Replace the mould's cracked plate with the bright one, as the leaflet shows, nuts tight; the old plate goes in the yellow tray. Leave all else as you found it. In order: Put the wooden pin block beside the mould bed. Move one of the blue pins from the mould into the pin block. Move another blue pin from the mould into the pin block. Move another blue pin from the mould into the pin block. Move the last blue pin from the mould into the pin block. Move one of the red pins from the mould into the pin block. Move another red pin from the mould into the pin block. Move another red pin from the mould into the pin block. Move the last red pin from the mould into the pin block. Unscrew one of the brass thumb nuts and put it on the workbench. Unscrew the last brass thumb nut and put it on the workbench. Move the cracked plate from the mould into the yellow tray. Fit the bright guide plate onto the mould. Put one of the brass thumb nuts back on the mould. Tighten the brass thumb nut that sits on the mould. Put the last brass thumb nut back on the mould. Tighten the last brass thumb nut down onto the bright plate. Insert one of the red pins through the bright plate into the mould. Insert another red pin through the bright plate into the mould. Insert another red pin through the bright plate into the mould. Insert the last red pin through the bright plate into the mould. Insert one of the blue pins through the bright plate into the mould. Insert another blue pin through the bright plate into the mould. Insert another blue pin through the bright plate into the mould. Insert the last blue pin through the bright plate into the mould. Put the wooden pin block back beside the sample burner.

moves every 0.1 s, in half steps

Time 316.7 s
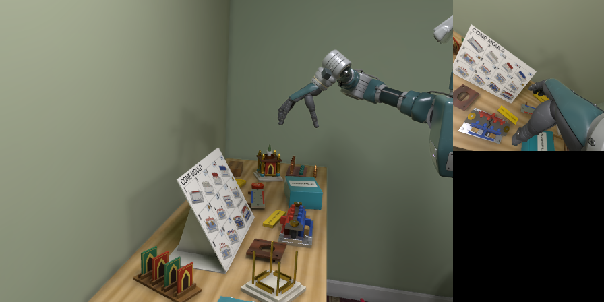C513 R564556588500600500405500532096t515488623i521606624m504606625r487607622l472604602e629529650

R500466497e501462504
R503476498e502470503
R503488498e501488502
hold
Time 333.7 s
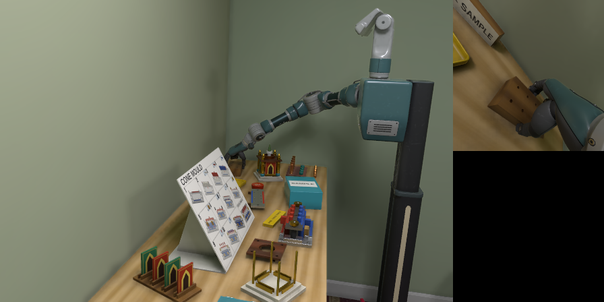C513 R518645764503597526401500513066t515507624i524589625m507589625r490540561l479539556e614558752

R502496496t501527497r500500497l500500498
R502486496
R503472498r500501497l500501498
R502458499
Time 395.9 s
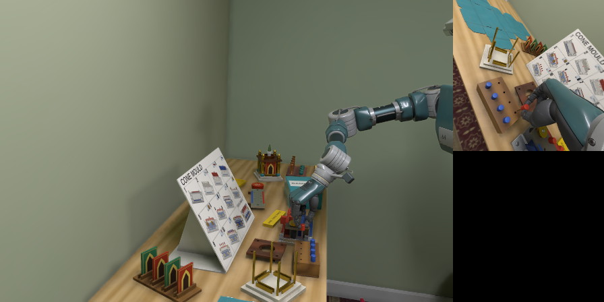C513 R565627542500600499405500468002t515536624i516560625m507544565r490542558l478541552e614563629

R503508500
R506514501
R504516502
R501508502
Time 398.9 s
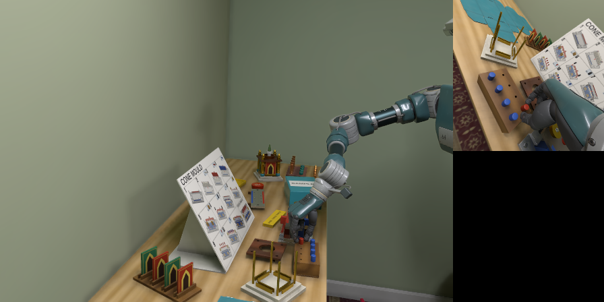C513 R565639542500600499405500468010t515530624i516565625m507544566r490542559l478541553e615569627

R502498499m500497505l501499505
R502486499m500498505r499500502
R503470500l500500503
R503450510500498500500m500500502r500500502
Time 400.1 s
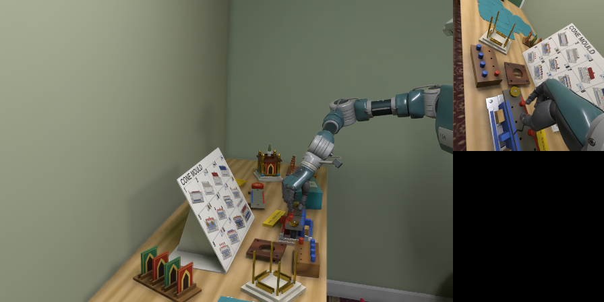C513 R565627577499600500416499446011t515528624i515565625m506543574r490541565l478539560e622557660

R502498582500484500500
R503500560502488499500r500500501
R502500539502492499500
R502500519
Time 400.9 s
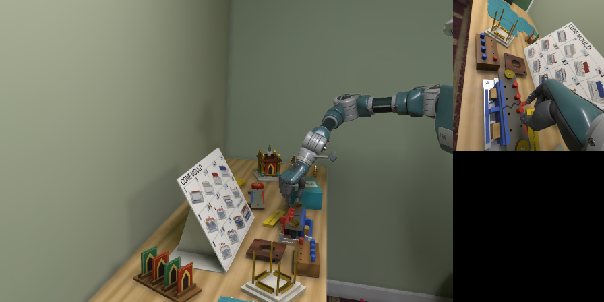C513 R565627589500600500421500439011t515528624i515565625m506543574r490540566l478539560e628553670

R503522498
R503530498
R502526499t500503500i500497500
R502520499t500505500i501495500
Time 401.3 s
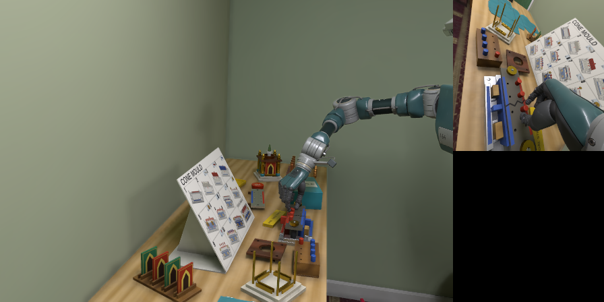C513 R565633590500600500421500439009t515530624i515564625m506543574r490540566l478539560e628556669

R502510499t500505500
Ri500497500
R503500498t500504499i500495499m500500499r500500499l501500499
Rt501507498i501493498m500500497r500500497l501500497
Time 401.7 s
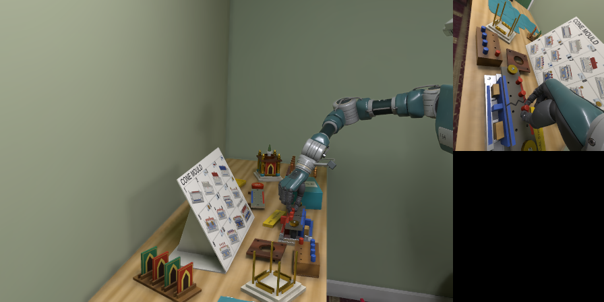C513 R565634589500600500421500439003t515534624i516560625m506544573r490540566l479539559e628556669

hold
R503496498t500507498i501493498m500500497r500500497l500500497
R503482498m500500497r500500497
R502464496m500500497l500500498
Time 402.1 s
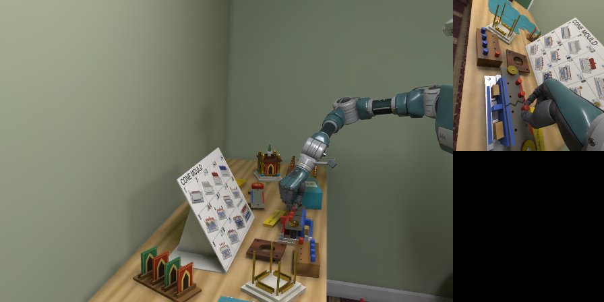C513 R565631589500600500421500439002t515534624i516559625m506544569r490540562l479540556e628556669

R501436494t501506498m500500497r500500497l501501498
R501422484
R501438449500502500500m500500497r500501498l500501498
R500470412
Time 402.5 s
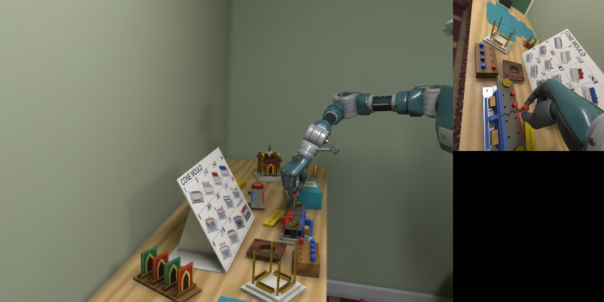C513 R565619583500600500420500440002t515534624i516559625m506544566r490541559l479541553e627550669

R498490388502504499500
R496498387m500501499r500501499
R499500390500504500500
R500500392498504501500
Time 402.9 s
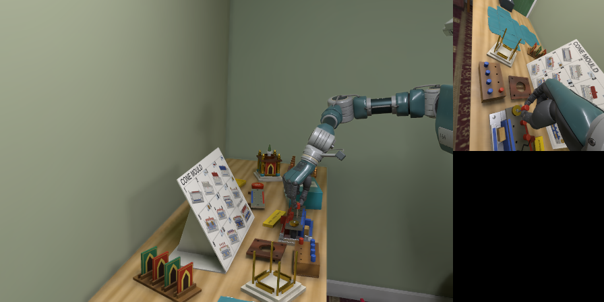C513 R564618560501600500419501442003t515534624i516559625m506545565r490542558l479541553e617552651

R500498389
R499498390501504502500
R499502400
R500508417
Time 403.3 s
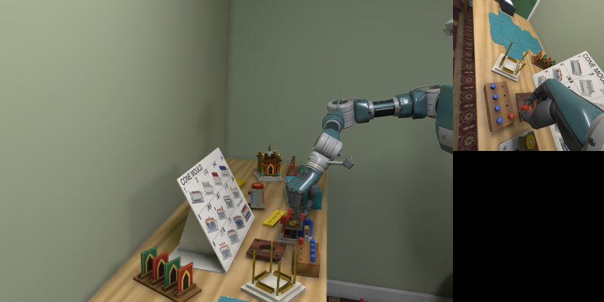C513 R563619538501600501417501444003t515534624i516559625m506545565r490542558l479541553e612554632

R501522449498502501500
R503536478
R502538496
R502528499
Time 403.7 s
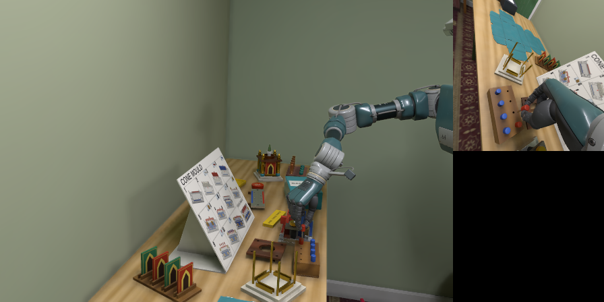C513 R563625534500600500417500444003t515534624i516559625m506545565r490542558l479541553e612558624

R503516498
R503510498
hold
hold
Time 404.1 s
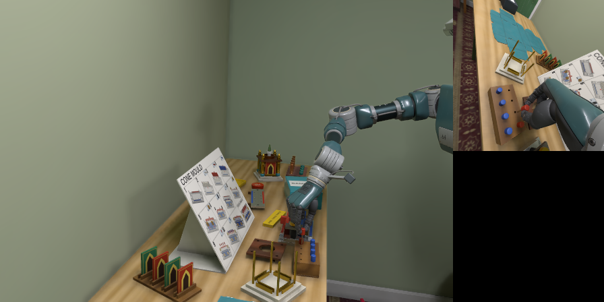C513 R563627534500600500417500444003t515534624i516559625m506545565r490542558l479541553e612560624

hold
R503506498
R505514496
R505516496
R500510497
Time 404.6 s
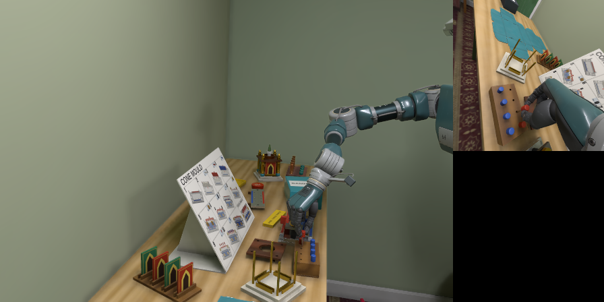C513 R564629533500600500417500444003t515534624i516559625m506545565r490542558l479541553e613561623

hold
hold
hold
R500502500
R498506501
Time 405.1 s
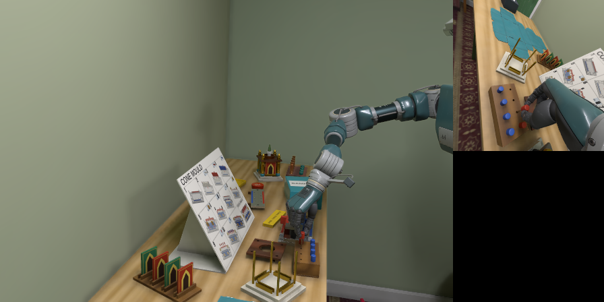C513 R563630533500600500417500444003t515534624i516559625m506545565r490542558l479541553e613561623

R500510500
R502510499
R503510498
R502510499
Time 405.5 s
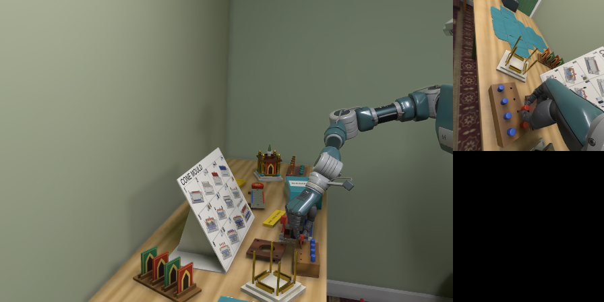C513 R563633533500600500417500444003t515534624i516559625m506545565r490542558l479541553e613562623

R503512500
R503512500
R504512499
R503510498
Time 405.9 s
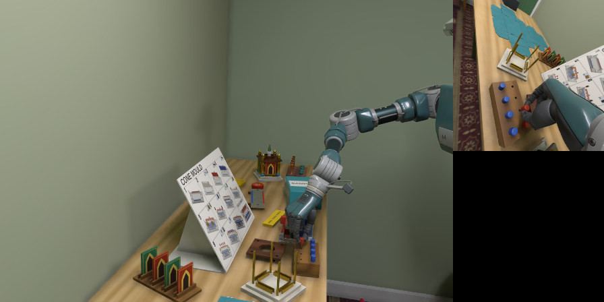C513 R563635534500600500417500444003t515534624i516559625m506545565r490542558l479541553e613564622

R503510498
R503510498
R504512499
R503510500t501505499i501495499
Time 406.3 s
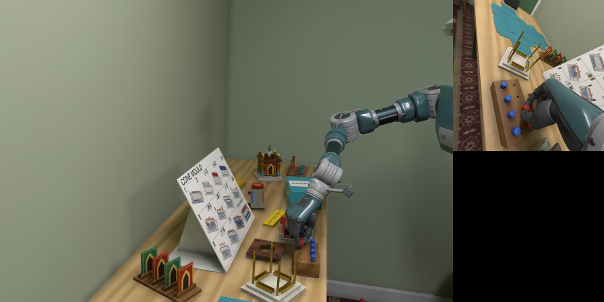C513 R563638534500600500417500444003t515534624i516559625m506545565r490542558l479541553e614565622

R502508499t500502500i500498500
R502506499t500499500i500501500
Rt500499500
Rt500498499i500502499
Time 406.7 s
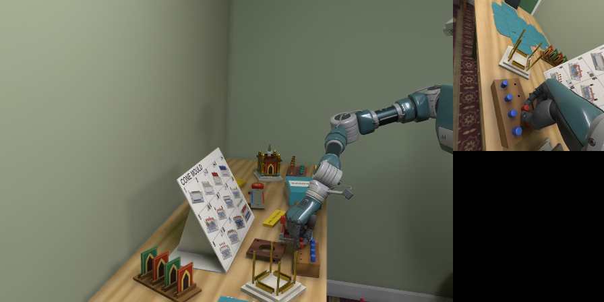C513 R563639534500600500417500444005t515533624i516560625m506545565r490542558l479541553e614566622

Rt500498500i499502500
Rt500497500i499504500
R502498499m500500502r500500502l500500502
R502486499t500498500i500503500m500501504
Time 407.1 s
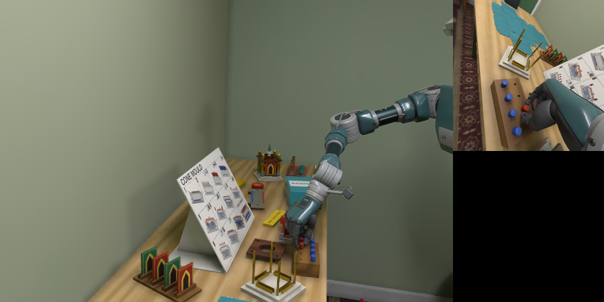C513 R563639534500600500417500444010t515530624i515564625m506545566r490542559l478541554e614566622

R502470499m500499506r500497504l501497503
R503450510t500499500m500500504r500498504l501498503
R503438528r500498503l501499503
R502452559500498500500m500500502r500500502l500500502
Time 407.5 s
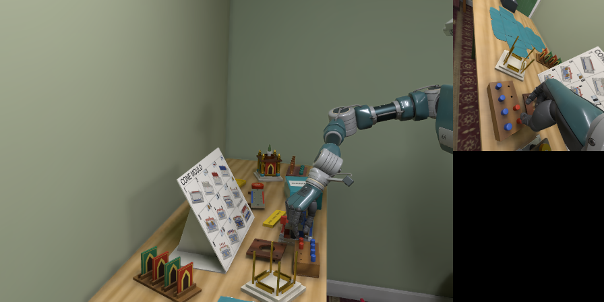C513 R563628537500600500417500444011t515529624i515565625m506545571r490539563l479539557e613561626

R502476584500496500500r500500502l500500502
R501494600500496500500m500500502
R502498602502496499500m500500502r500501501
R503500599502496499500r500501501l500500501
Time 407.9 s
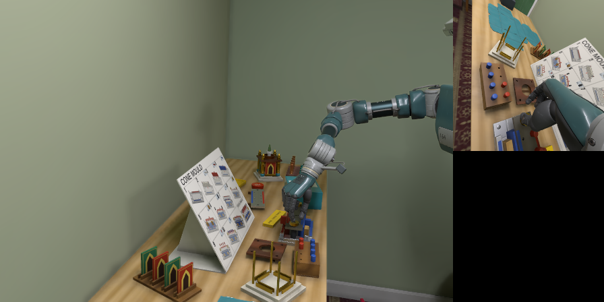C513 R563627558500600500419500442011t515529624i515565625m507544573r490540565l479539559e615557644

R501500597500496500500m500499501
R502500592500496500500
R500498583500496500500
R502498562
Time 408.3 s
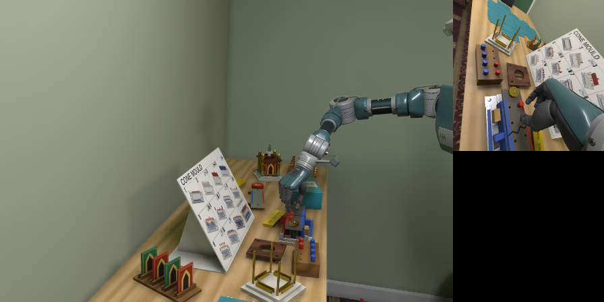C513 R562627577499600500420499440011t515529624i515565625m507543574r490540566l479539560e622554660

R502500539
R503500518502498499500
hold
hold
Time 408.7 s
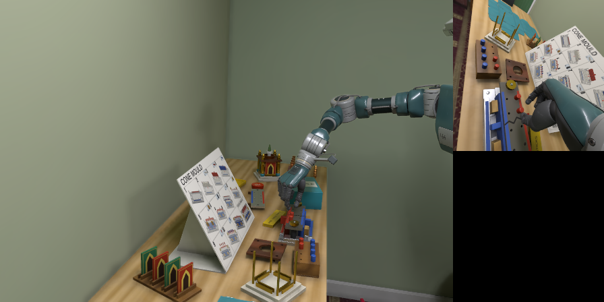C513 R563627581500600500421500439011t515529624i515565625m507543574r490540566l479539560e624553663

hold
R502510499
R502522499
R502528499
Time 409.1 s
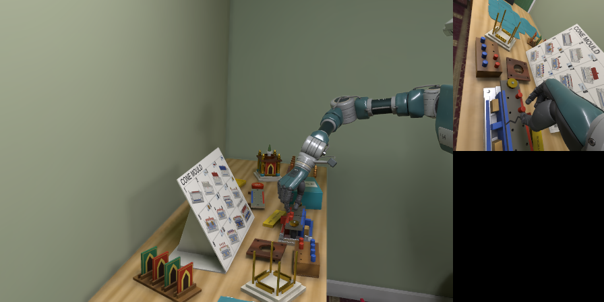C513 R563630581500600500421500439011t515529624i515565625m507543574r490540566l479539560e624555663

R503526498t500502500i500497500
R503518498t500504500i500495500
R503510498i500495500
R502502499t500503500i500495500
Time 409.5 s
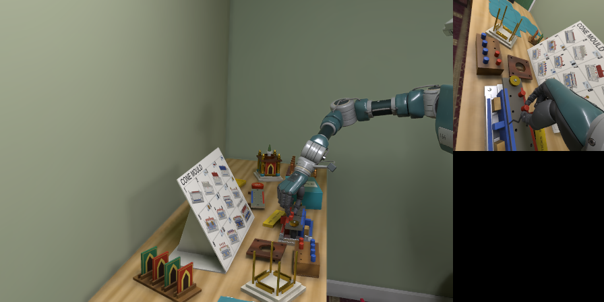C513 R563633581500600500421500439005t515532624i515561626m507543574r490540566l479539560e624557662

Rt500503500
R502500499i501496498
Rt501506498i501493497m500500497r500500497l501500498
R503498498
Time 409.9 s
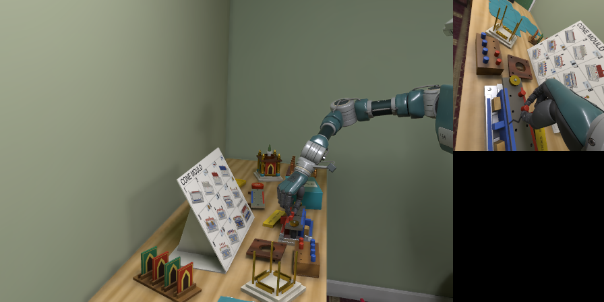C513 R563634581500600500421500439003t515533624i516558625m507544572r491540564l479539558e624557662

R503482498t501507498i501494499m500500497r500500497l501500497
R502462496m500500497r500500497
R501436494m500500497l500500497
R502424483m500500497r500500497
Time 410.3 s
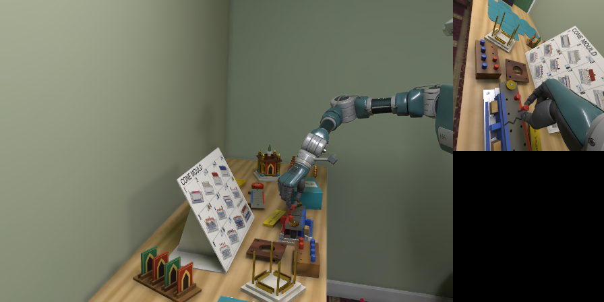C513 R562624580500600500421500439002t515534624i516558625m507544569r491540561l479539555e624554663

R501438449500502500500
R502468413500504500500m500500497r499501498l500501498
R500490392500504500500
R499498387500504500500
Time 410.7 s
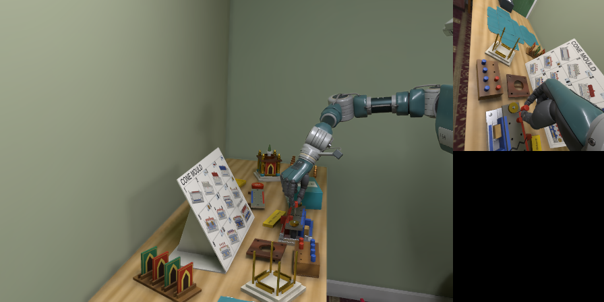C513 R562618563500600500420500441002t515534624i516558625m507544565r490541559l479540553e618551653

R500500389m500501499r500501499l500501499
R500498392500504500500
R500498392
R500500392501504502500
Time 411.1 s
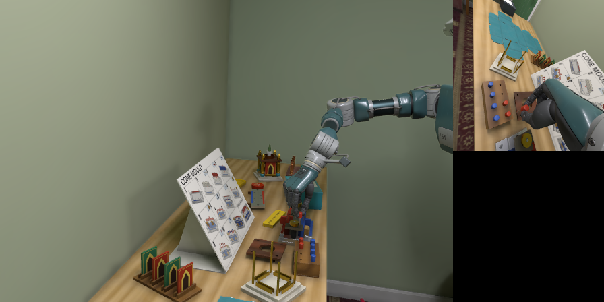C513 R562618540501600500418501443003t515534624i516558625m507545565r490541558l478541552e612553634

R502504400
R501508416500504503500
R501522449
R502534476
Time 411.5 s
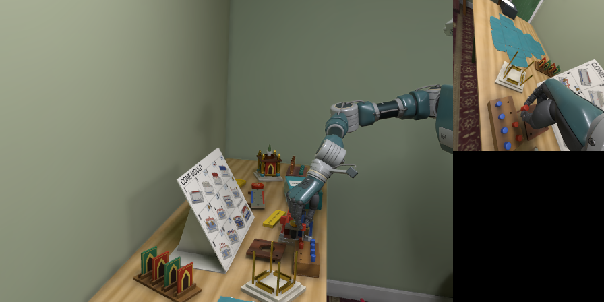C513 R562622525500600501417500444003t515534624i516558625m507545565r490541558l478541552e611555617

R501536494
R502528499
R503516500
R503510500
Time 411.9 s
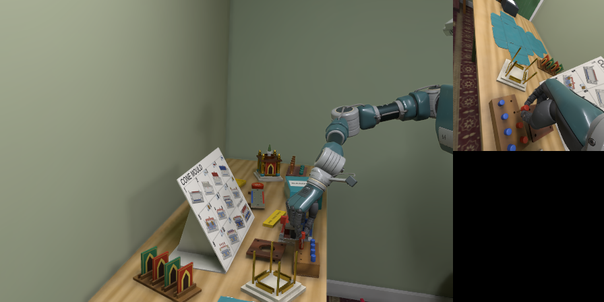C513 R562627525500600500417500444003t515534624i516558625m507545565r490541558l478541552e612559615

hold
hold
hold
R505508496
R505514496
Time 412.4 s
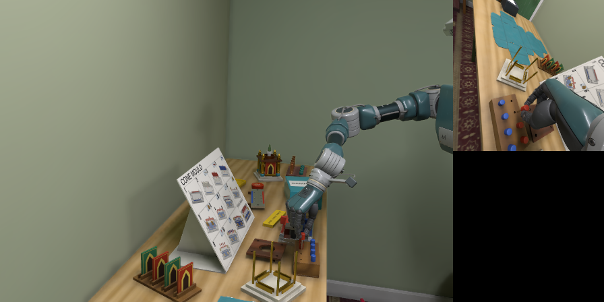C513 R562628525500600500417500444003t515534624i516558625m507545565r490541558l478541552e612559615

R503516498
R499508498
hold
R502500499
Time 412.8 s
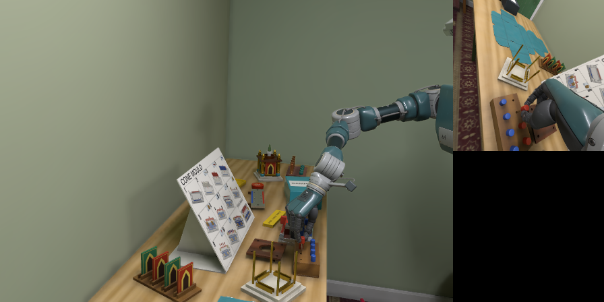C513 R561630525500600500417500444003t515534624i516558625m507545565r490541558l478541552e613561614

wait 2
R502502499
R500506500
R500508500
R501510502
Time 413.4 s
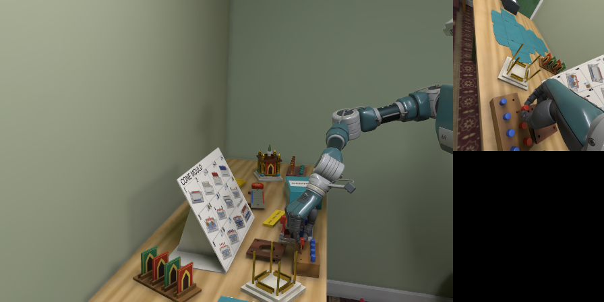C513 R561631525500600500417500444003t515534624i516558625m507545565r490541558l478541552e613561614

R503510500
R503512500
R503512498
R502512499
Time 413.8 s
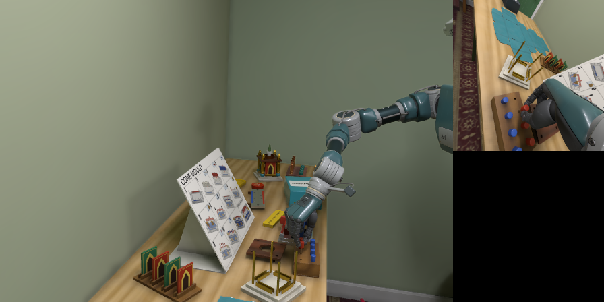C513 R561634525500600500417500444003t515534624i516558625m507545565r490541558l478541552e613563613

R503510500
R503510500
R504512499
R503512500
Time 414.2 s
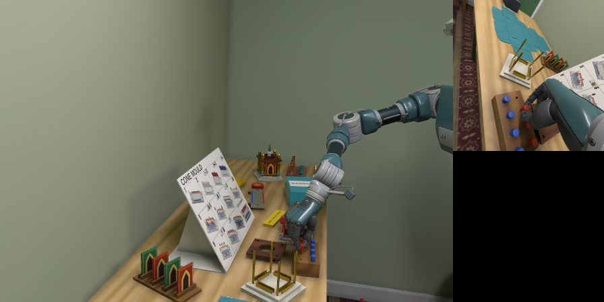C513 R561637525500600500417500444003t515534624i516558625m507545565r490541558l478541552e614564613

R503512500
R503510500t501505499i501495499r500501499
R504508499t500502500i500498500r500501500
R502504499t500499500i500501500r500499500
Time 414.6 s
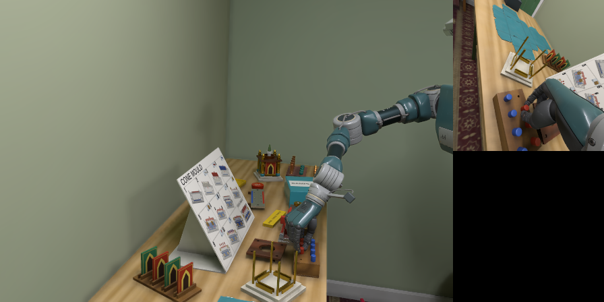C513 R562639525500600500417500444004t515533624i516559626m507545565r490542558l478541552e614565612

R502502499t500499500r500499500
Rt500498500i500502500
Rt500498500i500502500
Rt500496500i499504500
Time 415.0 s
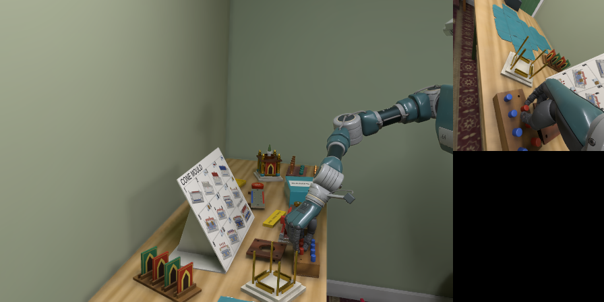C513 R561639525500600500417500444007t515531624i516561626m507545565r490541558l478541552e614565612

Rt500498500i499504500m500499503r500500502l500499502
Rm500499504r500499506l501498503
Rt500499500l500499505
R502486499m499500502r500500504
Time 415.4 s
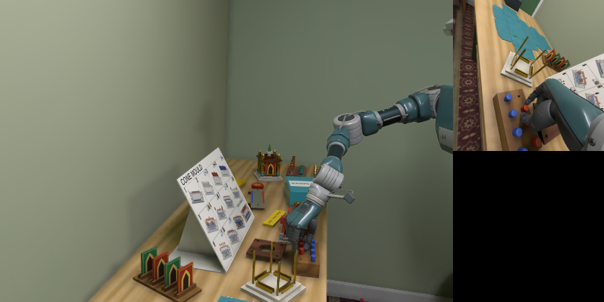C513 R561639525500600500417500444010t515529624i515565626m507544568r490540563l478539556e614565612

R501470502m499500502r500500502l500500503
R503450513m500500502r500500502
R502440529500498500500m500500502r500500502l501500502
R501452557m500500502
